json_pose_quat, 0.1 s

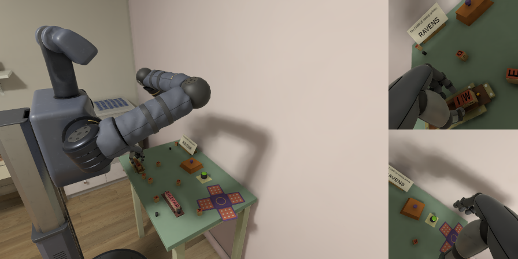R 437 57 417, 0 0 -100, 100 0 0, 96, tips 15 -12 123, 21 106 124, 4 106 125, -13 107 122, -28 104 102. L 329 295 43, 0 0 -100, -100 -3 0, 18, tips 15 -24 124, 15 -70 125, 6 -43 73, -10 -40 63, -21 -39 58. Base. Camera 42 -777 795, 49 75 -44, 84 -54 2
{"right": {"position": [0.437, 0.057, 0.417], "rotation": [0.000, 0.707, 0.707, 0.000], "gripper": 0.096, "thumb": [0.015, -0.012, 0.123], "index": [0.021, 0.106, 0.124], "middle": [0.004, 0.106, 0.125], "ring": [-0.013, 0.107, 0.122], "little": [-0.028, 0.104, 0.102]}, "left": {"position": [0.329, 0.295, 0.043], "rotation": [0.001, 0.719, -0.695, 0.002], "gripper": 0.018, "thumb": [0.015, -0.024, 0.124], "index": [0.015, -0.070, 0.125], "middle": [0.006, -0.043, 0.073], "ring": [-0.010, -0.040, 0.063], "little": [-0.021, -0.039, 0.058]}, "base": [0.000, 0.000, 0.000]}

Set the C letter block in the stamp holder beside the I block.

{"right": {"position": [0.438, 0.057, 0.417]}, "left": {"position": [0.349, 0.302, 0.053], "rotation": [0.001, 0.732, -0.682, 0.002], "middle": [0.006, -0.044, 0.074], "ring": [-0.010, -0.040, 0.064], "little": [-0.021, -0.039, 0.059]}}
